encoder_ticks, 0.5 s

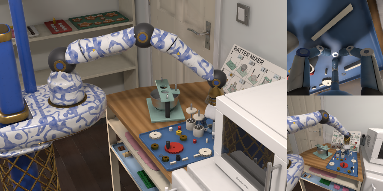R joints 26 67 -11 61 12 52 30, 575 -314 803, 0 -2 -100, 40 -92 1, 23, tips 0 -20 132, 17 10 132, -17 10 132. Torso joints 564. Base. Camera -266 -1564 1753, 35 82 -45, 91 -41 -4
2338,2813,1923,2743,2180,2644,2384,23,0,-20,132,17,10,132,-17,10,132,564,0,0,2048

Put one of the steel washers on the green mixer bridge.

2338,2816,1923,2742,2180,2643,2385,7,0,-12,132,9,5,132,-10,5,133,564,0,0,2048
